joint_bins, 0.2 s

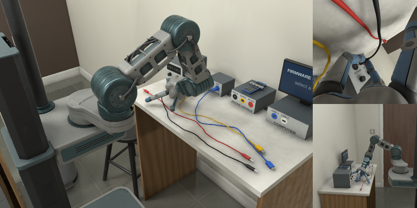R joints 77 -70 55 113 -58 -2 -87, 489 78 43, 24 83 -51, -6 54 84, 4, tips 0 -11 156, 124 0 137, 0 12 158, -125 0 137. Torso joints 580. Base. Camera -217 -859 701, 47 71 -53, 81 -58 -5

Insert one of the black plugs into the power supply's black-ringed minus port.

124 132 130 122 128 130 132 0 128 128 128 128 128 128 128 128 128 128 128 128 128 128 128 128
